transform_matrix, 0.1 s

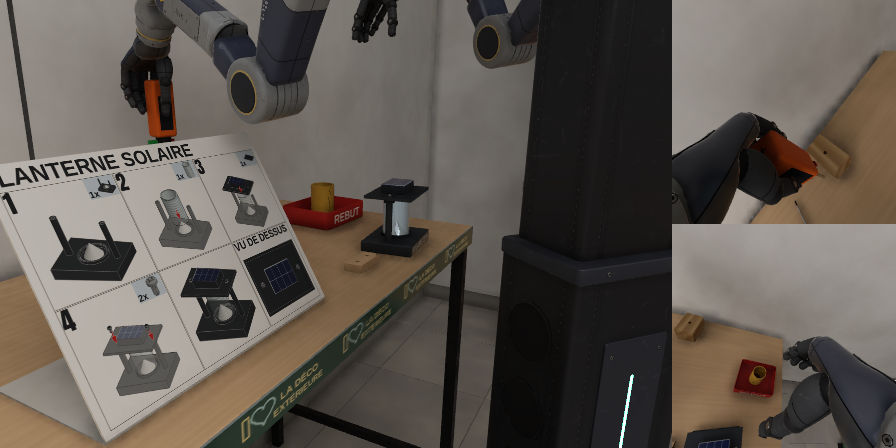R 607 -61 446, -10 18 -98, 93 36 -3, 90, tips 15 -5 124, 21 99 125, 4 99 125, -13 100 122, -28 99 105. L 597 394 294, 1 -4 -100, -95 -31 1, 36, tips 16 -20 125, 22 -71 125, 5 -71 125, -12 -65 121, -28 -67 109. Base. Camera -513 434 352, 91 -33 -26, -34 -94 0
right matrix: -0.351 0.931 -0.102 0.607 0.914 0.364 0.179 -0.061 0.204 -0.030 -0.979 0.446; gripper: 0.090; thumb: 0.015 -0.005 0.124; index: 0.021 0.099 0.125; middle: 0.004 0.099 0.125; ring: -0.013 0.100 0.122; little: -0.028 0.099 0.105
left matrix: 0.314 -0.949 0.006 0.597 -0.949 -0.314 -0.037 0.394 0.037 0.006 -0.999 0.294; gripper: 0.036; thumb: 0.016 -0.020 0.125; index: 0.022 -0.071 0.125; middle: 0.005 -0.071 0.125; ring: -0.012 -0.065 0.121; little: -0.028 -0.067 0.109
base: 0.000 0.000 0.000

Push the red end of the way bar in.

right matrix: -0.319 0.947 -0.033 0.617 0.946 0.320 0.057 -0.100 0.064 -0.013 -0.998 0.471; gripper: 0.089; ring: -0.013 0.099 0.122
left matrix: 0.466 -0.885 0.013 0.635 -0.884 -0.466 -0.028 0.392 0.031 0.001 -1.000 0.290; gripper: 0.021; thumb: 0.020 -0.052 0.115; index: 0.022 -0.052 0.119; middle: 0.005 -0.060 0.121; little: -0.027 -0.067 0.109
